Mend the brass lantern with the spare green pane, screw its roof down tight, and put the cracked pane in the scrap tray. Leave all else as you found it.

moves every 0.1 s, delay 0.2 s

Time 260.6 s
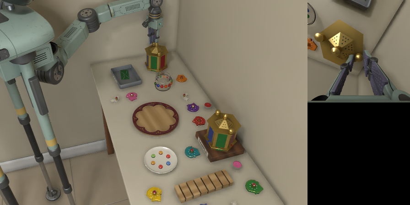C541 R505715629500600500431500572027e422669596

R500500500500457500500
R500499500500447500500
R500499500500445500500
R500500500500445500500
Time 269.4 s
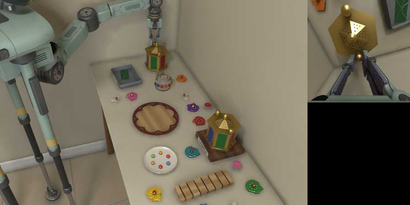C541 R505715630500600500402500520019e422668596

R499500499500532500500
R499500499500512501500
hold
hold
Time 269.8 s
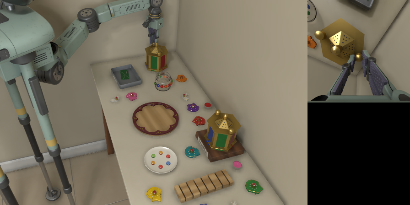C541 R505715630500600500431500572019e422669596

R499500500500499501510
R499500500500499501508
hold
R500500500500500500500
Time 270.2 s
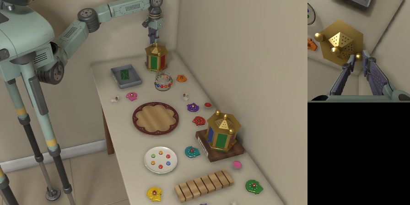C541 R505715629500600500431500572021e422669596

R500500500500496500500
R500500500500477500500
R500500500500456500500
R500500500500447500500
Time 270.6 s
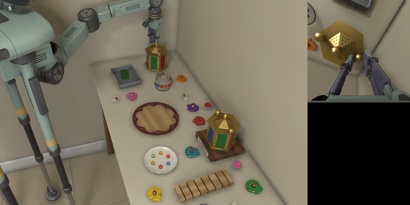C541 R505715629500600500426500567027e422669596

R500500500500446500500
R500500500500445500500
R500500501500444500500
R500499501500444500500
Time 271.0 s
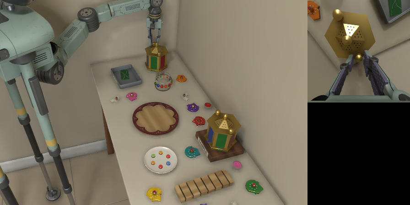C541 R505715629500600500400500497027e422667596

R500499500500445500500
R500500500500445500500
R500500500501445500500
R500500500501445500500
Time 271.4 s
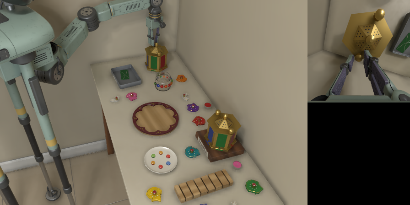C541 R505715630500600500435499424027e422666595

R500500500500444500500
R500500500500445500500
R500500500500444500500
R500500500500444500500
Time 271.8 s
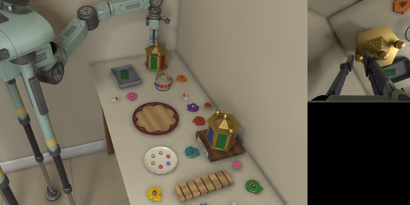C541 R504715630500600500512500401027e422665595

R500500500500448500482
R500500500500467500500
R499500500500487500500
hold
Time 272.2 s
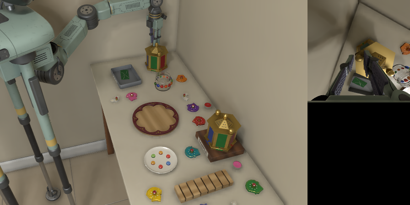C541 R505715630500600500577500436026e422663595

hold
hold
hold
hold
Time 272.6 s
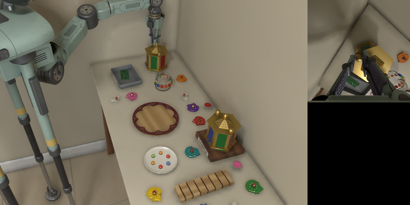C541 R504715630500600500580500441019e422663595

R500500500500504500500
R500500500500523500500
R500500500500544500500
R500500500500554500500
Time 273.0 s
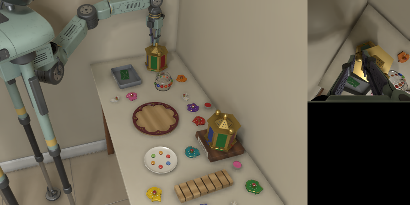C541 R504715630500600500576500435019e422664595

R500500500500556500500
R500500500500555500500
R500500500500555500500
R500500500500554500500
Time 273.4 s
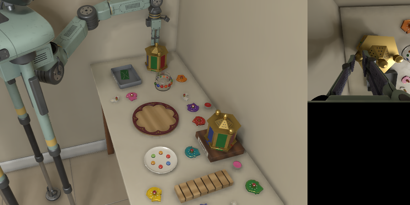C541 R505715630500600500508500400019e422665595

R500500500500555500500
R500500500500555500500
R500500500500556500500
R500500500500556500500
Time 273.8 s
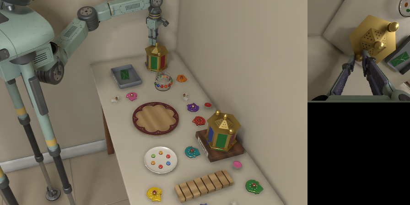C541 R505715630500600500433500426019e422667596

R500500500500556500500
R500500500500555500500
R500500500500555500500
R500500500500555500500
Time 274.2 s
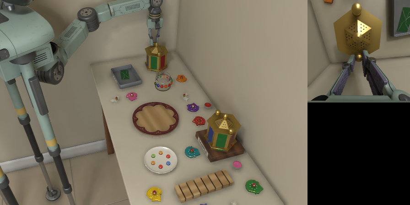C541 R505715630500600500400500500019e422668596

R500500500500552500500
R500500500500533500500
R500500500500513500500
hold
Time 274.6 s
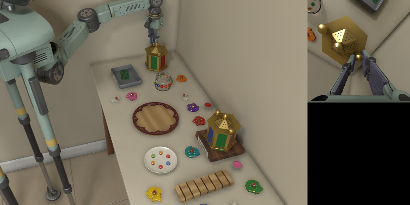C541 R505715629500600500427500569019e422669596

hold
R500500500500500500510
R500500500500500500508
hold
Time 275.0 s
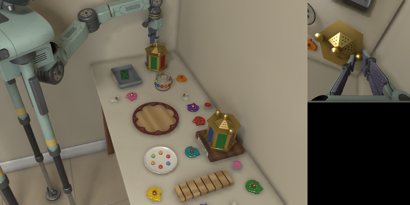C541 R505715629500600500431500572019e422669596

hold
R500500500500496500500
R500500500500477500500
R500500500500457500500
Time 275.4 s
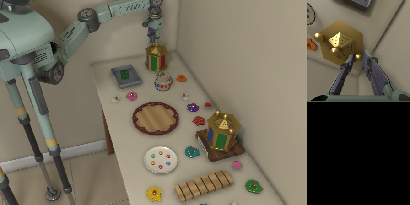C541 R505715629500600500431500572027e422669596

R500500500500448500500
R500500500500445500500
R500500500500445500500
R500500500500445500500
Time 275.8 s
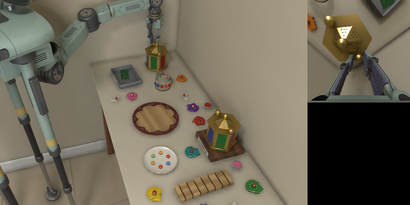C541 R505715629500600500402500518027e422668596

R500500500500446500500
R500500500500446500500
R500500500500445500500
R500500500500445500500
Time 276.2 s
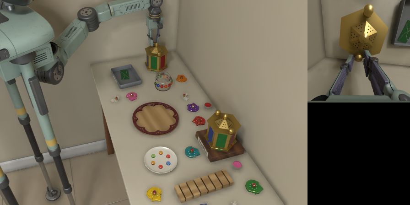C541 R505715629500600500419500441027e422667596

R500500500500446500500
R501500500500446500500
R500500500500446500500
R499500500500446500500
